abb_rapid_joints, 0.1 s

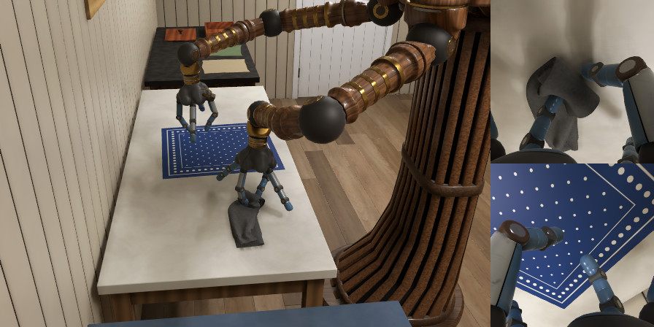R joints 31 78 -93 78 83 -87 49, 765 -154 918, -9 0 -100, 100 -4 -9, 40, tips 0 -29 179, 146 0 157, 0 30 179, -146 0 157. L joints 47 80 -116 117 61 -78 128, 566 193 823, 9 11 -99, -64 -76 -14, 44, tips 0 30 179, 146 0 157, 0 -33 180, -146 0 157. Torso joints 364. Base. Camera 588 1584 1689, 0 -88 -47, -100 0 0
T_ROB_R: MoveAbsJ [31.0,78.5,-93.2,77.8,82.9,-87.5,49.4], vmax, fine, tool0;
T_ROB_R: g_MoveTo 40.0;
T_ROB_R: Set_thumb [0.0,-29.4,178.9];
T_ROB_R: Set_index [145.9,0.0,157.3];
T_ROB_R: Set_middle [0.0,30.2,178.7];
T_ROB_R: Set_ring [-146.3,0.0,157.3];
T_ROB_L: MoveAbsJ [46.6,79.5,-115.7,117.3,61.3,-77.7,128.1], vmax, fine, tool0;
T_ROB_L: g_MoveTo 43.9;
T_ROB_L: Set_thumb [0.0,30.1,179.1];
T_ROB_L: Set_index [145.9,0.0,157.4];
T_ROB_L: Set_middle [0.0,-33.4,179.7];
T_ROB_L: Set_ring [-146.5,0.0,157.2];
Set_torso [364.2];
Set_base [0.0,0.0,0.0];

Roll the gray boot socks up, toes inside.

T_ROB_R: g_MoveTo 40.5;
T_ROB_R: Set_index [146.0,0.0,157.3];
T_ROB_R: Set_middle [0.0,30.3,178.6];
T_ROB_R: Set_ring [-145.9,0.0,157.2];
T_ROB_L: MoveAbsJ [46.8,80.1,-114.9,118.0,62.0,-78.3,128.1], vmax, fine, tool0;
T_ROB_L: g_MoveTo 41.8;
T_ROB_L: Set_thumb [0.0,30.7,178.8];
T_ROB_L: Set_index [146.2,0.0,157.1];
T_ROB_L: Set_middle [0.0,-31.1,179.6];
T_ROB_L: Set_ring [-146.4,0.0,157.3];
Set_base [0.0,-0.1,0.0];
